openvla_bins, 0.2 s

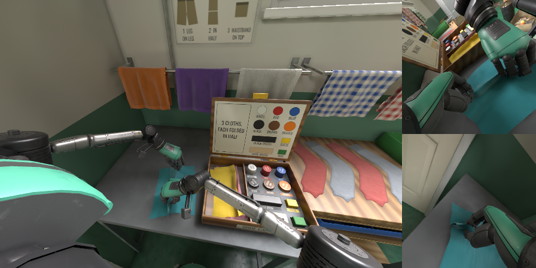R -128 289 572, -11 76 64, -97 -21 9, 0, tips 16 43 122, 22 57 125, 4 57 124, -13 53 122, -28 55 109. L -127 166 668, 2 79 61, -99 -7 12, 0, tips 17 -49 120, 22 -61 126, 4 -55 124, -12 -52 121, -28 -55 109. Base. Head 26 35. Camera 592, -2 -79 -62

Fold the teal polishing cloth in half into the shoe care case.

128 123 123 128 128 128 0 128 128 128 128 128 128 128 127 128 128 128 128 128 128 128 130 122 124 128 131 128 0 128 128 128 128 128 128 128 128 128 128 128 128 128 128 128 128 128 128 128 128
